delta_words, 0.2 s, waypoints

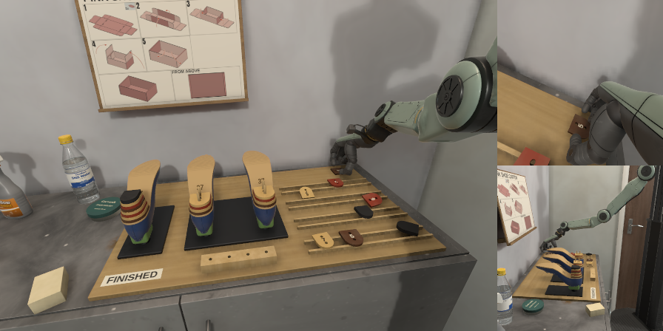R 300 402 770, -26 97 -2, -9 0 100, 32, tips 21 21 133, 21 91 134, 8 53 90, -14 49 79. Base. Camera 423, -2 43 90, 100 5 0

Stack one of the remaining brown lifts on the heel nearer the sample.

R right 1 down 9 away 1 tipaway 0 close 5t501504496i501496496m500500500r500500500 B500500500
